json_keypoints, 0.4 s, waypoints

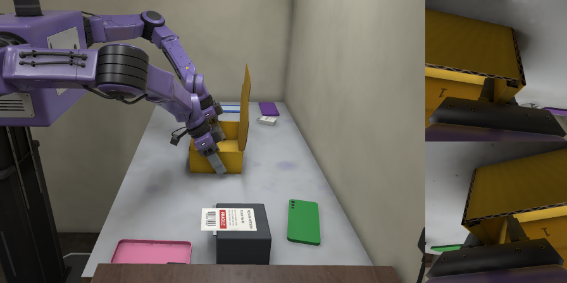R 550 -24 25, 47 0 -88, 1 100 1, 45. L 554 206 20, 45 -1 -89, 2 100 0, 13. Base. Camera 531 -953 548, -1 90 -43, 100 1 1
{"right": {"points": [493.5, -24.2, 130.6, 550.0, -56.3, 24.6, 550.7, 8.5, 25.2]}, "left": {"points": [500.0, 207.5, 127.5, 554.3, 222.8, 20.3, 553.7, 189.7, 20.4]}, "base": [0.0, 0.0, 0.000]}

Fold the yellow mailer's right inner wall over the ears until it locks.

{"right": {"points": [494.8, -25.5, 128.0, 551.3, -35.8, 22.2, 551.5, -15.8, 22.2]}, "left": {"points": [498.8, 208.3, 123.3, 554.8, 218.2, 17.1, 554.5, 197.8, 17.0]}}
